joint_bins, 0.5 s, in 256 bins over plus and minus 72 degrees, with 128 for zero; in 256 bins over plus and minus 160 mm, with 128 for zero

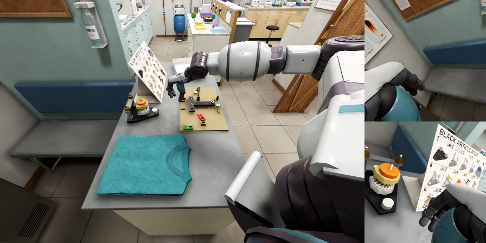R joints 125 88 -115 113 61 -44 37, 640 -518 109, 6 -1 -100, 100 0 6, 37, tips 22 29 153, 34 87 154, 9 87 154. L joints 105 39 -45 106 61 -110 49, 721 175 466, 1 0 -100, -100 0 -1, 119, tips 22 14 152, 30 -130 154, 6 -130 154. Torso joints 490. Base. Head -47 45. Camera 165 -59 577, 48 -51 -71, -73 -68 0

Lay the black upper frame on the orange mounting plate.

132 135 126 116 183 134 45 80 128 128 128 128 128 128 128 128 128 129 128 128 128 128 127 128 255 128 128 128 128 128 128 128 128 128 125 128 128 128 128 128
